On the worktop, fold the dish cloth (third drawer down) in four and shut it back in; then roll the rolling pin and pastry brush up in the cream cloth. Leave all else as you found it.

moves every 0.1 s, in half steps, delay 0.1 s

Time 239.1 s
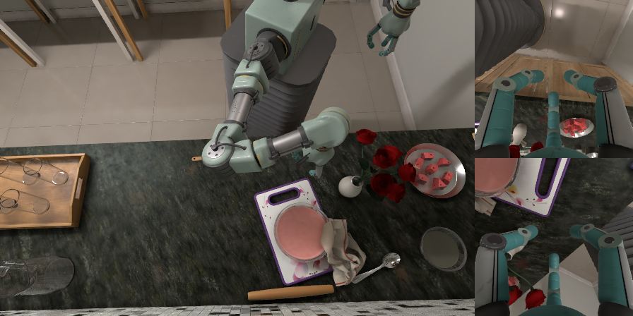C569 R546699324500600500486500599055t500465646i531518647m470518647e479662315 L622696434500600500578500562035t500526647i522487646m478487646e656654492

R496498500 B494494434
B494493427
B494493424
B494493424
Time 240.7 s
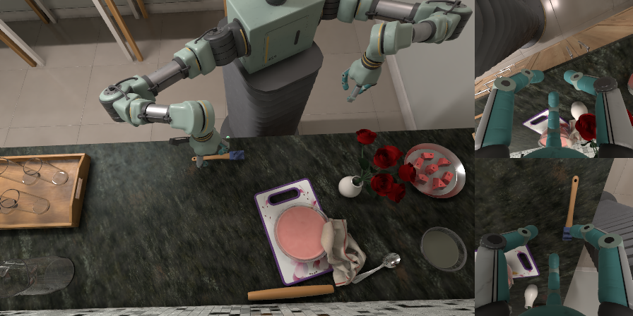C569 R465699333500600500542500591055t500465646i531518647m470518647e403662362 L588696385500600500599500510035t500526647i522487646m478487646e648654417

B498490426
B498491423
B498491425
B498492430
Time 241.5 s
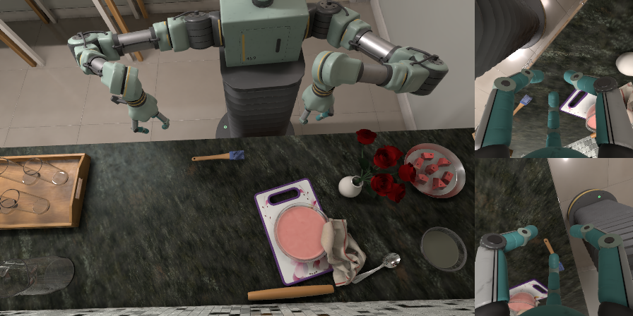C569 R416699363500600500573500568055t500465646i531518647m470518647e371662412 L550696364500600500596500471035t500526647i522487646m478487646e618654369

B500499491
hold
hold
hold
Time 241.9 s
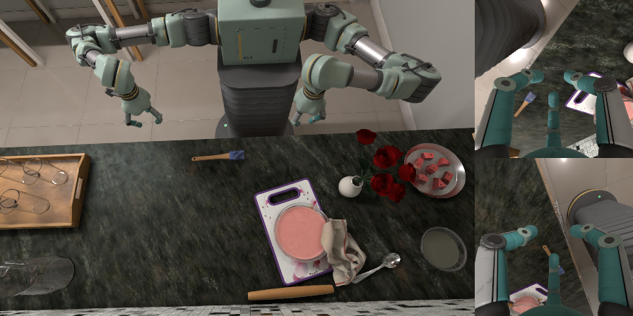C569 R412699367500600500576500565055t500465646i531518647m470518647e369661418 L546696362500600500595500468035t500526647i522487646m478487646e614654365

hold
hold
hold
hold
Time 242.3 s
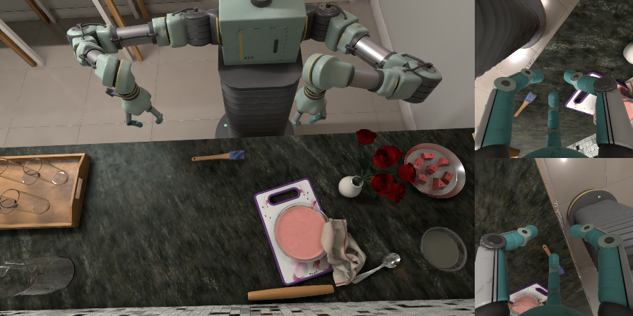C569 R412699367500600500576500565055t500465646i531518647m470518647e369662418 L546696362500600500595500468035t500526647i522487646m478487646e614654365

hold
R514498497m499500500
R530502490
R559508476500498500500
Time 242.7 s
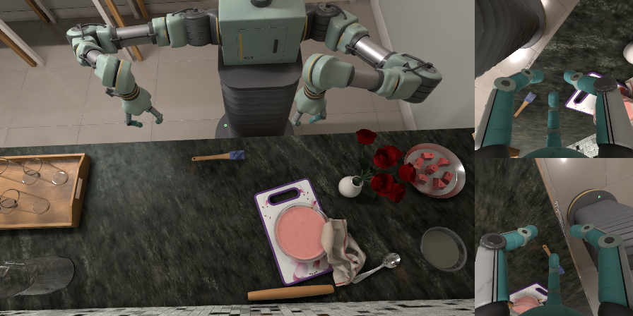C569 R413699367500600500576500565055t500465646i531518647m470518647e369662418 L546696362500600500595500468035t500526647i522487646m478487646e614654365

R588516462
R619520448500496500500
R643524438500496500500
R655528435500494500500
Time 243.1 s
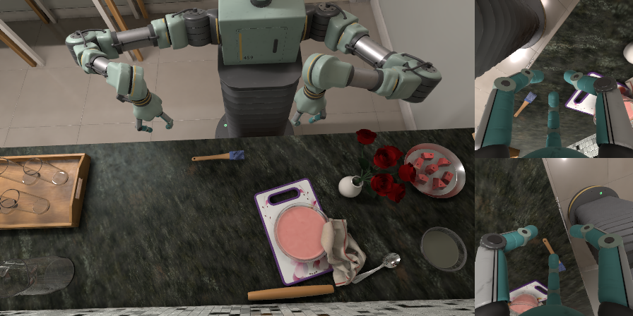C569 R426702360500600500575500566055t500465646i531518647m469518647e375658401 L546696362500600500595500468035t500526647i522487646m478487646e614654365

R662528433
R663530431498496499500
R663528431499496497500
R663528431499494497500
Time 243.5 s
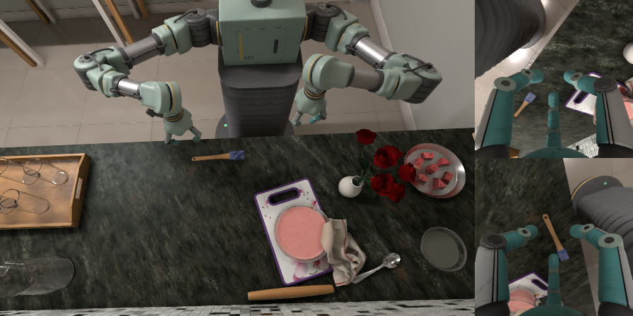C569 R447706350499600500573500568055t500465646i531518647m469518647e387658383 L546696362500600500595500468035t500526647i522487646m478487646e614654365

R663528431
R660530432498494499500
R660530432
R660530432498496499500
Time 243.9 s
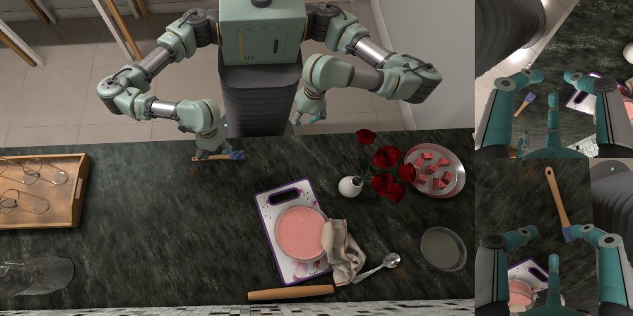C569 R475711338500600500571500570055t500465646i531518647m469518647e413660360 L546696362500600500595500468035t500526647i522487646m478487646e614653365

R660530432498496499500
R659528430498494499500
R657528431
R646526435498494499500
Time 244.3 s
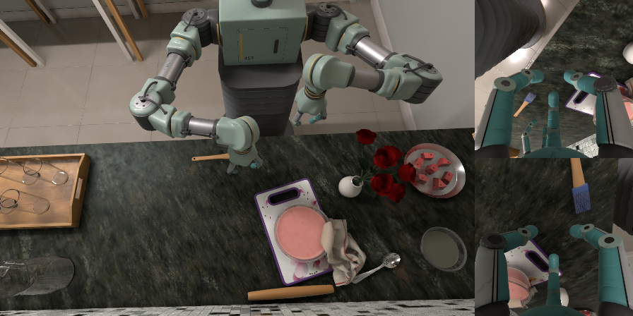C569 R497716328500600500570500572055t500465646i531518647m469518647e432662352 L546696362500600500595500468035t500526647i522487646m478487646e614653365

R630524444
R599518457
R568510471498498499500
R536504484
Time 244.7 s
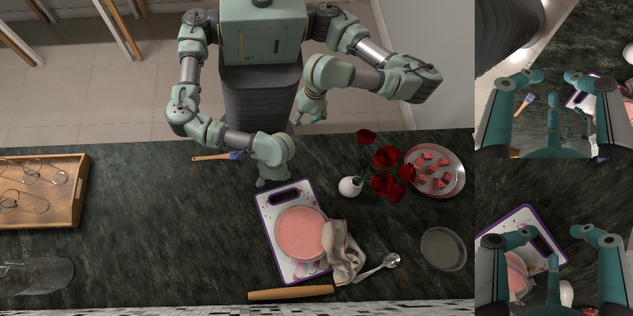C569 R519720319499600500568500573055t500465646i531518647m469518647e455664348 L547696362500600500595500468035t500526647i522487646m478487646e614653365

hold
hold
hold
hold
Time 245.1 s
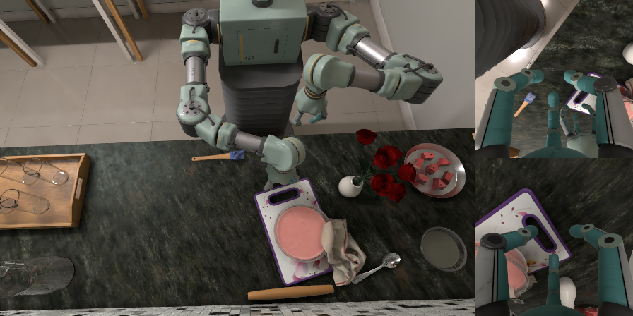C569 R524721316500600500568500574055t500465646i531518647m469518647e461664348 L547696362500600500595500468035t500526647i522487646m478487646e614653365

hold
hold
hold
R494498504
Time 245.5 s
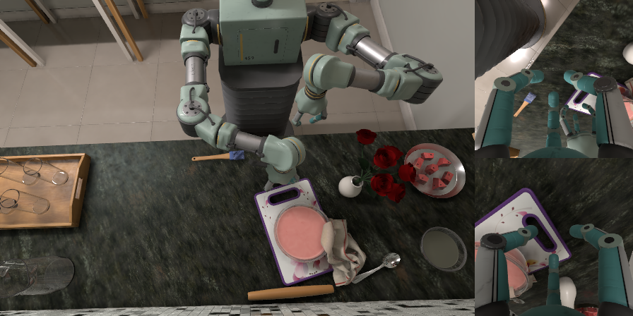C569 R524721316500600500568500574055t500465646i531518647m469518647e461664348 L547696362500600500595500468035t500526647i522487646m478487646e614653365

hold
hold
hold
hold
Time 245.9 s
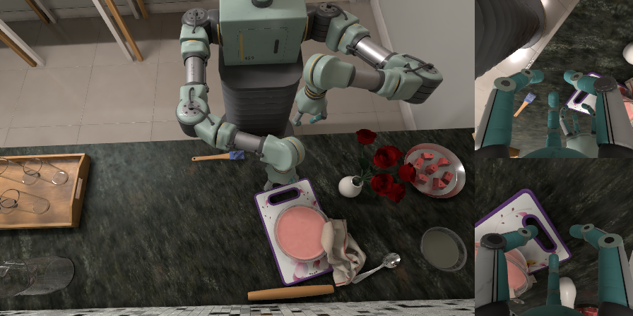C569 R523721316500600500568500574055t500465646i531518647m469518647e460664348 L547696362500600500595500468035t500526647i522487646m478487646e614654365

R500502500
R504510495
R513526490
R521542485
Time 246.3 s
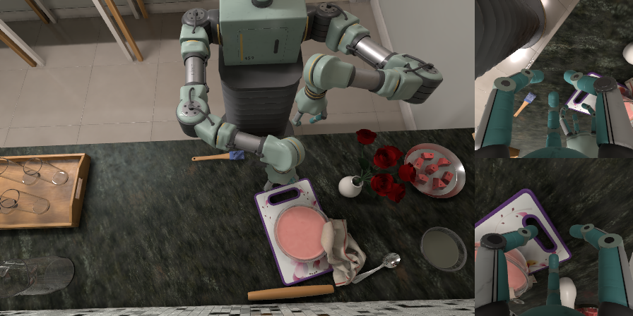C569 R524722316500600500568500574055t500465646i531518647m469518647e461664348 L547696362500600500595500468035t500526647i522487646m478487646e614654365

R527558481
R526566478
R523566481
R516562487
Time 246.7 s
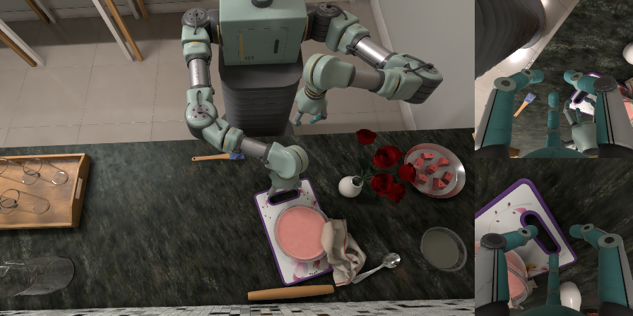C569 R528729313500600500568500574055t500465646i531518647m469518647e466669348 L547696362500600500595500468035t500526647i522487646m478487646e614653365

R509550495
R503540499
R499528502
R497518501
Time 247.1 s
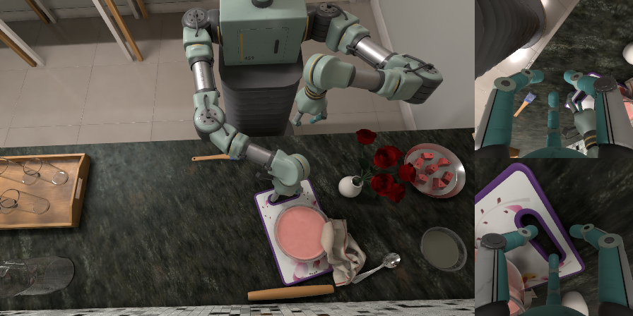C569 R530739311500600500568500574055t500465646i531518647m469518647e470675349 L547696362500600500595500468035t500526647i522487646m478487646e614653365

hold
hold
hold
R499498504
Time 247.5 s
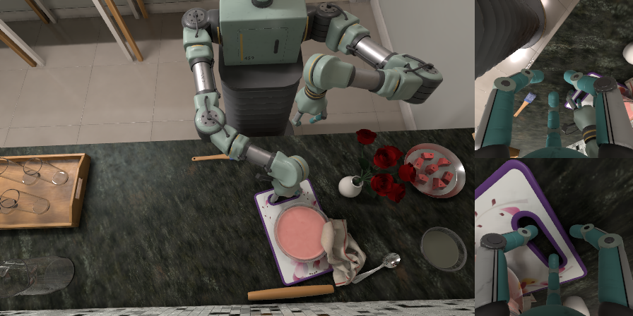C569 R530741311500600500568500574055t500465646i531518647m469518647e470677349 L547696362500600500595500468035t500526647i522487646m478487646e614653365

hold
hold
hold
R497500503
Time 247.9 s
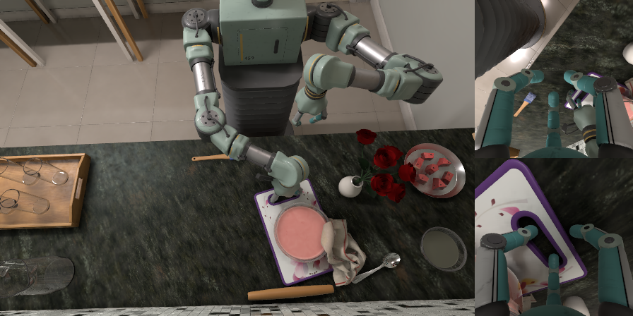C569 R530741311500600500568500574055t500465646i531518647m469518647e471677349 L547696362500600500595500468035t500526647i522487646m478487646e614653365

hold
R497502503
Rt500504501i495497500m505497500
hold
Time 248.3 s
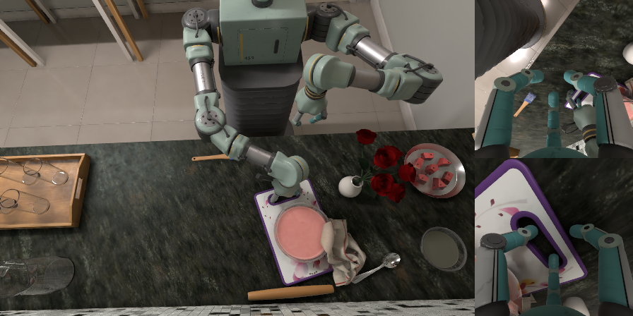C569 R530742311500600500568500574055t500465646i531518647m469518647e470677349 L547696362500600500595500468035t500526647i522487646m478487646e614653365

Rt500505500i495497500m505497500
Rt500506500i495497500m505497500
Rt500506500i495497500m505497500
Rt500506500i495497500m505497500
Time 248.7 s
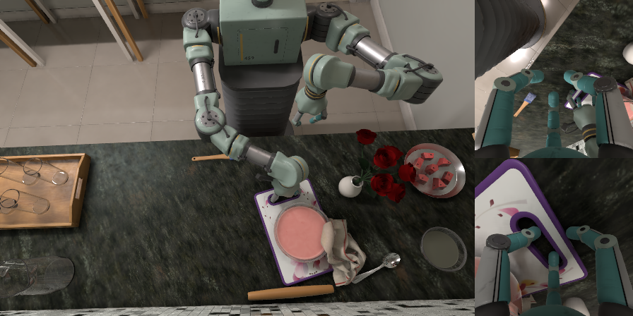C569 R530742311500600500568500574043t500470647i525514647m474515647e470677349 L547696362500600500595500468035t500526647i522487646m478487646e614653365

Rt500501499i499500499m506497499
R499500504t500500499m506497499
R499502504m506497499
Rm506498500
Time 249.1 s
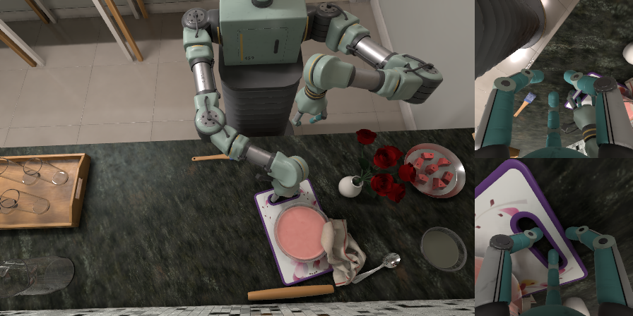C569 R530742311500600500568500574038t500473647i525514647m478511647e471677349 L547696362500600500595500468035t500526647i522487646m478487646e614653365

R497502503i499500500
Rm506498499
Rm507497499
R494502504m507497499
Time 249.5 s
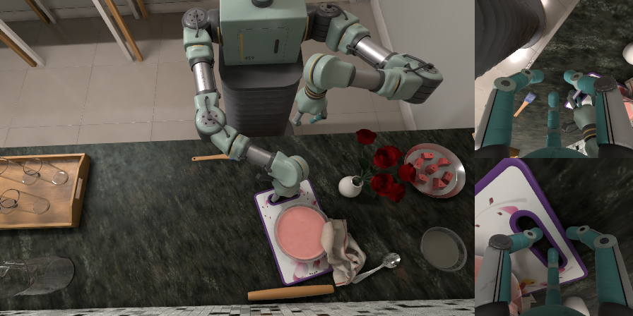C569 R530742311500600500568500574037t500473647i526515647m480510648e471677349 L547696362500600500595500468035t500526647i522487646m478487646e614653365

R494500504m507497499
Rm508497499
hold
Rm509497498
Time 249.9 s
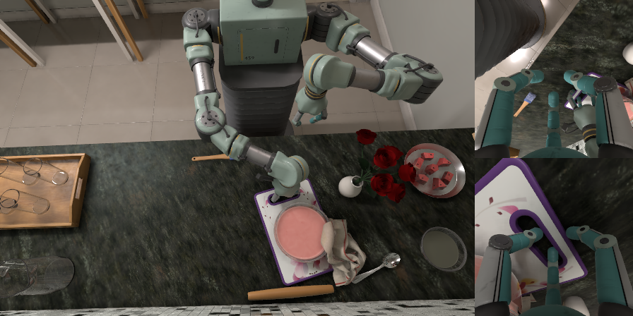C569 R530742311500600500568500574036t500473646i526515647m481509648e470677349 L547696362500600500595500468035t500526647i522487646m478487646e614653365

Rm510496498
hold
Rm510497498
R494502504m510496498
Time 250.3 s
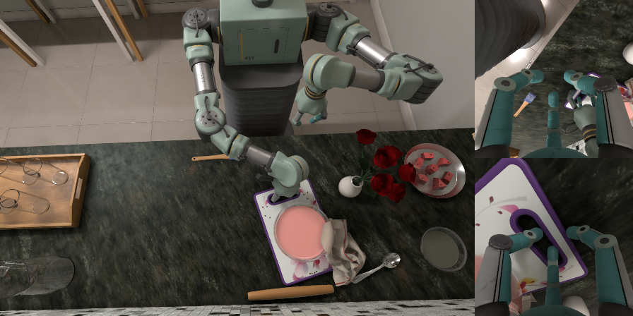C569 R530742311500600499568500574035t500473646i526515647m483508649e470677349 L547696362500600500595500468035t500526647i522487646m478487646e614653365

Rt500503499i493497498m511496495
R494500504t500512496i483491493m521490488
Rt500519492i473485486m529486480
Rt500518492i471484484m530487479
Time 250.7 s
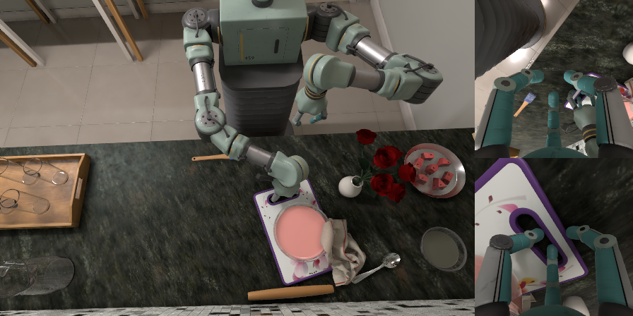C569 R530742311500600500568500574029t500477645i526514647m486504648e470677349 L547696362500600500595500468035t500526647i522487646m478487646e614653365

R497498503m525492482
Rt500510495m521497486
hold
R497500503
